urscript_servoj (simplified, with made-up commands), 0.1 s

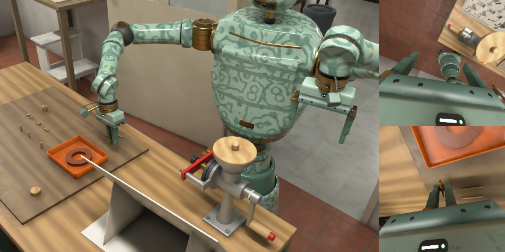R joints 93 69 -101 98 -111 81 21, 477 -387 67, 8 14 -99, -29 -94 -15, 15. L joints 127 38 -95 73 163 -140 92, 528 266 379, 0 0 -100, 0 -100 0, 110. Torso joints 329. Base. Camera 1316 300 879, -74 -35 -57, -45 89 4
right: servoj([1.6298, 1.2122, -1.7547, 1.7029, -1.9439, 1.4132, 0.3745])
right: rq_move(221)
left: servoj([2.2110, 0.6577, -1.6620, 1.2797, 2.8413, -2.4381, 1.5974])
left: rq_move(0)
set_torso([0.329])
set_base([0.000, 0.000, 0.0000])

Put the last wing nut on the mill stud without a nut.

right: servoj([1.5778, 1.2170, -1.6838, 1.7291, -1.8277, 1.2793, 0.3642])
right: rq_move(255)
set_base([0.000, 0.000, -0.0002])
